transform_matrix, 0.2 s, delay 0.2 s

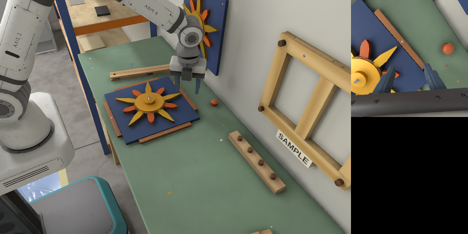R 587 -144 80, 6 8 -100, 77 -64 0, 56. Camera 192 -730 639, 36 61 -70, 86 -51 0
matrix: 0.637 0.769 0.057 0.587 0.765 -0.640 0.076 -0.144 0.095 -0.005 -0.995 0.080; gripper: 0.056

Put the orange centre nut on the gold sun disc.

matrix: 0.959 0.248 0.138 0.643 0.246 -0.969 0.036 -0.173 0.143 -0.001 -0.990 0.078
